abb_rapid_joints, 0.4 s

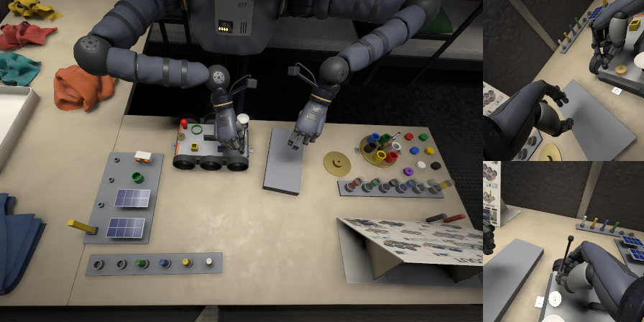R joints 88 25 -102 119 35 -72 127, 495 37 102, 10 45 -89, 98 -18 3, 3, tips 15 34 124, 16 58 126, 7 45 63, -10 43 56, -22 42 50. L joints 117 64 -123 127 67 -47 47, 479 210 134, 0 -1 -100, -91 42 0, 32, tips 15 -23 124, 24 -70 125, 6 -70 125, -10 -40 66, -21 -39 60. Torso joints 700. Base. Camera 883 -7 744, -46 6 -89, 1 100 6
T_ROB_R: MoveAbsJ [88.1,25.4,-102.5,119.4,34.8,-71.6,126.7], vmax, fine, tool0;
T_ROB_R: g_MoveTo 2.5;
T_ROB_R: Set_thumb [15.4,33.8,123.9];
T_ROB_R: Set_index [15.7,58.1,125.5];
T_ROB_R: Set_middle [6.9,44.7,62.5];
T_ROB_R: Set_ring [-9.8,43.1,55.7];
T_ROB_R: Set_little [-22.0,42.1,50.4];
T_ROB_L: MoveAbsJ [116.5,64.3,-123.3,126.6,66.7,-47.0,47.2], vmax, fine, tool0;
T_ROB_L: g_MoveTo 32.4;
T_ROB_L: Set_thumb [15.2,-22.8,124.0];
T_ROB_L: Set_index [23.8,-70.1,125.3];
T_ROB_L: Set_middle [5.9,-70.3,125.0];
T_ROB_L: Set_ring [-10.0,-40.2,66.2];
T_ROB_L: Set_little [-21.1,-38.6,59.9];
Set_torso [700.4];
Set_base [0.0,0.0,0.0];

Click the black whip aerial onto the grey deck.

T_ROB_R: MoveAbsJ [87.0,25.4,-103.0,119.1,33.4,-71.3,126.9], vmax, fine, tool0;
T_ROB_R: g_MoveTo 0.4;
T_ROB_R: Set_thumb [18.0,48.8,118.9];
T_ROB_R: Set_index [18.1,43.1,120.1];
T_ROB_R: Set_middle [6.9,44.7,62.4];
T_ROB_R: Set_ring [-9.9,43.4,55.6];
T_ROB_R: Set_little [-21.6,42.1,50.3];
T_ROB_L: g_MoveTo 32.1;
T_ROB_L: Set_thumb [15.0,-22.7,124.0];
T_ROB_L: Set_index [23.8,-70.3,125.4];
T_ROB_L: Set_middle [5.9,-70.4,125.0];
T_ROB_L: Set_ring [-10.1,-40.3,66.2];
T_ROB_L: Set_little [-20.7,-38.6,59.9];
